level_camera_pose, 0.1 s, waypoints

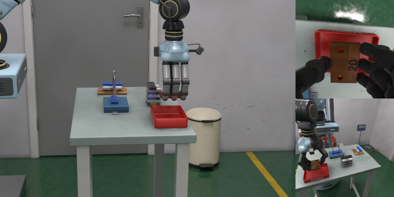R 89 426 1607, 0 100 0, 13 0 -99, 45, tips 0 -35 176, 30 32 178, 0 33 179, -30 33 178. Camera 533, 0 27 96, 100 -1 0
R522606652500600500513500401045t500500500i500500500m500500500r500500500

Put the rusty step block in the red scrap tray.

R519620652500600500513500401030t500517496i500491498m500491498r500490498
